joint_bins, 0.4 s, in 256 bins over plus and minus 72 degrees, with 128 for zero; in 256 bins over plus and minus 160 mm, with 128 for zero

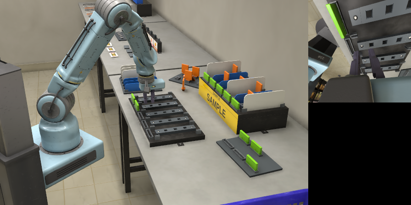R joints 53 30 49 127 -52 46 -45, 435 -104 90, -1 -3 -100, 84 -54 1, 20. Torso joints 467. Base. Camera -619 -1114 765, 67 61 -42, 67 -74 -1

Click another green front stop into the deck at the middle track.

142 134 121 114 124 137 98 70 128 128 128 128
